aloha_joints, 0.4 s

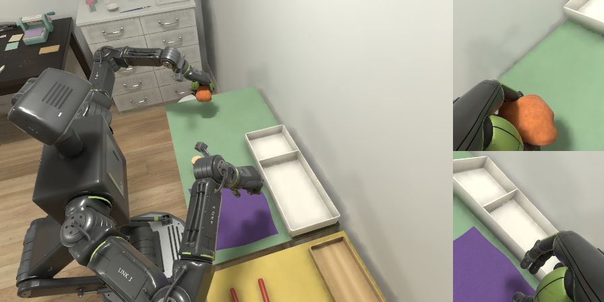R joints 103 56 -83 119 76 -79 53, 464 -180 919, 0 0 -100, 98 22 0, 32, tips 15 23 124, 23 70 125, 6 71 125, -10 40 66, -21 39 60. L joints 127 79 -115 116 81 -66 35, 459 351 885, 0 0 -100, -100 7 0, 19, tips 15 -29 124, 23 -63 125, 6 -63 125, -10 -40 59, -21 -40 54. Torso joints 241. Base. Camera 315 -593 1619, 15 63 -76, 96 -29 -5
[2.217, 1.380, -2.012, 2.019, 1.405, -1.146, 0.609, 0.20, 0.015, -0.029, 0.124, 0.023, -0.063, 0.125, 0.006, -0.063, 0.125, -0.010, -0.040, 0.059, -0.021, -0.040, 0.054, 1.803, 0.971, -1.442, 2.081, 1.330, -1.382, 0.923, 0.34, 0.015, 0.023, 0.124, 0.023, 0.070, 0.125, 0.006, 0.071, 0.125, -0.010, 0.040, 0.066, -0.021, 0.039, 0.060, 0.241, 0.000, 0.000, 0.000]

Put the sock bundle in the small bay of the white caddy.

[2.219, 1.376, -2.008, 2.016, 1.412, -1.154, 0.607, 0.19, 0.016, -0.028, 0.123, 0.023, -0.061, 0.124, 0.006, -0.062, 0.125, -0.010, -0.041, 0.062, -0.021, -0.040, 0.056, 1.803, 0.971, -1.442, 2.081, 1.330, -1.382, 0.923, 0.34, 0.015, 0.023, 0.124, 0.024, 0.070, 0.125, 0.006, 0.071, 0.125, -0.010, 0.040, 0.066, -0.021, 0.039, 0.059, 0.241, 0.000, 0.000, 0.000]
